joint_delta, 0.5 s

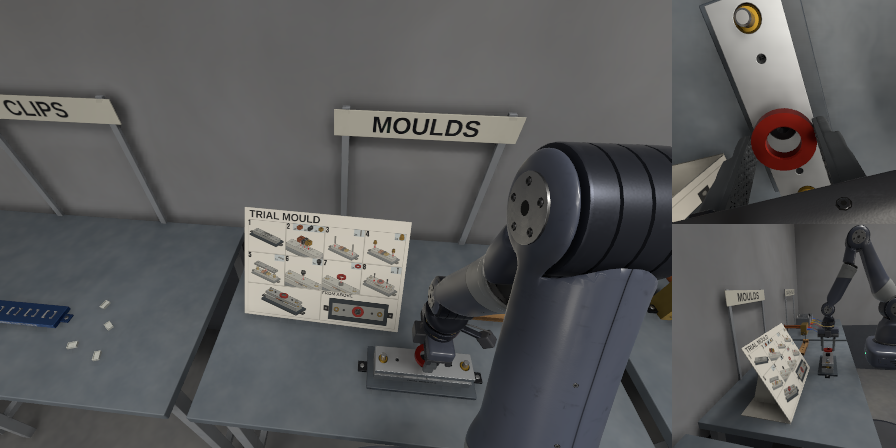R joints -9 34 118 0 28 -89, 366 51 104, 0 0 -100, -99 -14 0, 48. Torso joints 586. Base. Camera 21 173 796, 70 17 -69, 24 -97 0

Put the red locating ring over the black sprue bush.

R501525499501476498490 B500500500
